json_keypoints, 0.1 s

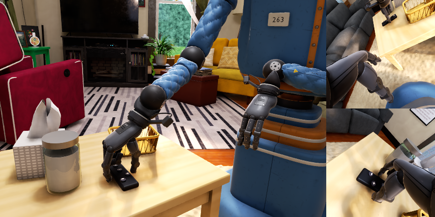R 645 -263 19, 0 0 -100, 94 -34 0, 37, tips 17 10 124, 27 82 125, 6 44 75, -13 40 67. L 279 -49 79, -12 0 -99, -99 0 12, 96, tips 17 13 122, 29 -106 123, 6 -107 125, -18 -107 121. Camera 1032 199 368, -74 -61 -27, -64 76 3
{"right": {"points": [644.9, -263.0, 139.0, 618.6, -253.3, 19.0, 671.6, -272.8, 19.1], "thumb": [17.0, 9.5, 123.6], "index": [26.7, 81.5, 125.2], "middle": [5.6, 43.6, 75.2], "ring": [-13.0, 39.6, 66.6]}, "left": {"points": [294.1, -49.6, 198.3, 221.8, -49.3, 86.3, 336.9, -49.6, 72.1], "thumb": [16.9, 12.6, 122.0], "index": [29.1, -106.0, 123.5], "middle": [5.6, -106.9, 124.6], "ring": [-18.0, -107.0, 121.0]}}

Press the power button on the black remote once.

{"right": {"points": [644.4, -262.9, 136.1, 618.2, -253.2, 16.1, 671.2, -272.7, 16.2], "thumb": [17.0, 10.3, 123.6], "index": [26.7, 82.6, 125.2], "middle": [5.6, 43.7, 75.8], "ring": [-13.1, 40.6, 66.6]}, "left": {"points": [294.1, -49.8, 198.3, 221.8, -49.5, 86.3, 336.9, -49.8, 72.0]}}
